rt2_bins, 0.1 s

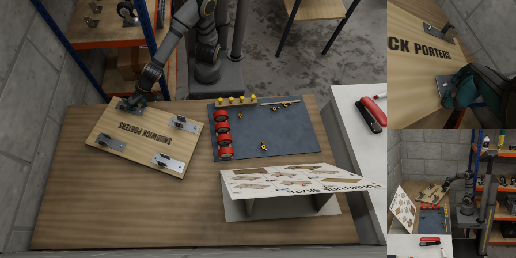R 309 -322 32, 0 0 -100, 30 -95 0, 13, tips 14 21 91, 14 57 91, 5 37 62. Base. Camera 842 -33 890, -44 -4 -90, 1 100 -5

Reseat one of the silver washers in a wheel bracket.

0 128 128 127 128 128 127 215 128 128 128 128 128 128 128 128 128 128 128 128
